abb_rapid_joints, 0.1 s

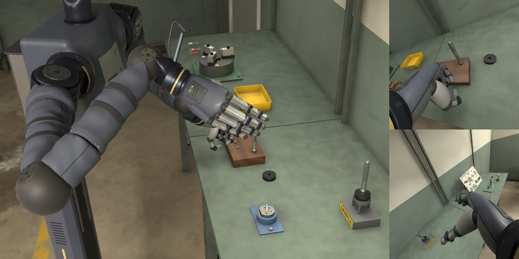R joints 73 70 -45 138 -130 86 -54, 509 -251 506, 63 50 -60, 64 -76 3, 96, tips 15 -12 123, 21 106 124, 4 106 125, -13 107 122, -28 104 102. L joints -8 39 -37 129 -15 -90 100, 368 241 68, 17 -11 -98, -66 -75 -3, 9, tips 17 -29 106, 18 -62 107, 7 -43 74, -10 -40 66, -22 -39 59. Torso joints 862. Base. Camera 634 -1154 1023, -21 82 -53, 97 22 -5
T_ROB_R: MoveAbsJ [72.8,70.2,-45.2,137.6,-130.3,86.5,-54.3], vmax, fine, tool0;
T_ROB_R: g_MoveTo 96.0;
T_ROB_R: Set_thumb [14.9,-12.0,123.1];
T_ROB_R: Set_index [21.1,105.7,124.2];
T_ROB_R: Set_middle [3.9,106.3,125.3];
T_ROB_R: Set_ring [-12.5,106.7,121.6];
T_ROB_R: Set_little [-28.2,104.4,102.2];
T_ROB_L: MoveAbsJ [-8.1,39.5,-36.9,128.9,-14.9,-90.5,99.6], vmax, fine, tool0;
T_ROB_L: g_MoveTo 8.9;
T_ROB_L: Set_thumb [17.3,-28.7,106.4];
T_ROB_L: Set_index [17.9,-61.7,107.4];
T_ROB_L: Set_middle [6.7,-43.4,73.8];
T_ROB_L: Set_ring [-9.8,-39.9,65.6];
T_ROB_L: Set_little [-21.5,-39.1,59.2];
Set_torso [862.4];
Set_base [0.0,0.0,0.0];

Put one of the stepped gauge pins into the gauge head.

T_ROB_R: MoveAbsJ [72.8,70.1,-45.3,137.5,-130.4,86.5,-54.3], vmax, fine, tool0;
T_ROB_L: MoveAbsJ [-12.0,45.0,-31.3,128.7,-10.7,-89.9,100.9], vmax, fine, tool0;
T_ROB_L: g_MoveTo 6.1;
T_ROB_L: Set_thumb [17.2,-31.2,105.8];
T_ROB_L: Set_index [17.9,-60.6,107.8];
T_ROB_L: Set_middle [5.7,-43.5,73.8];
T_ROB_L: Set_ring [-9.8,-39.9,65.7];
T_ROB_L: Set_little [-21.2,-39.0,58.6];
